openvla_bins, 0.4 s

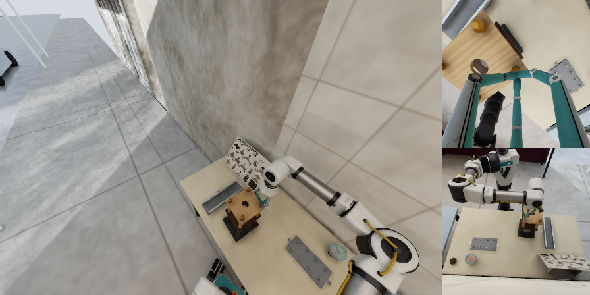R 224 303 805, 1 70 71, 82 41 -41, 0, tips 0 -3 198, 6 4 200, -5 5 200. Base. Camera 1148, 0 -70 -71

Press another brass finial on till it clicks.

128 134 133 129 128 128 0 128 131 127 125 126 126 131 126 126 128 128 128
